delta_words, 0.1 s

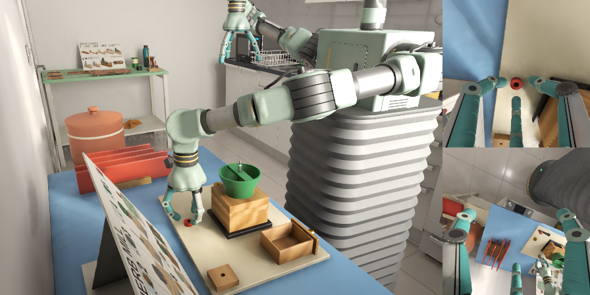R 52 136 1199, 0 100 0, 36 0 -93, 142, tips 0 -82 147, 71 41 147, -71 41 147. L -84 474 705, 0 100 0, 39 0 92, 41, tips 0 32 146, 23 -13 146, -22 -13 146. Base. Camera 513, 0 38 93, 100 0 0

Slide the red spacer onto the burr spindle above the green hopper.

R right 0 L down 15 tipaway 0 close 5t500496500i499500500m500500500 B500500500
